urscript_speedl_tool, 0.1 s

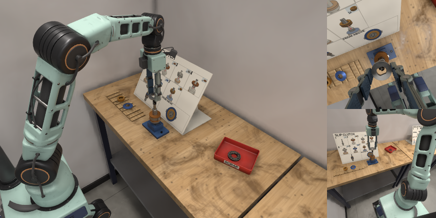R -41 520 778, 0 100 0, 52 0 -86, 45. Base. Camera 722, 0 61 79, 100 0 0

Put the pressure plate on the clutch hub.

speedl(in_tool([0.000, 0.002, 0.043, 0.00, 0.00, 0.00]), a=5)
rq_move(189)
set_base([0.000, 0.000, 0.00])
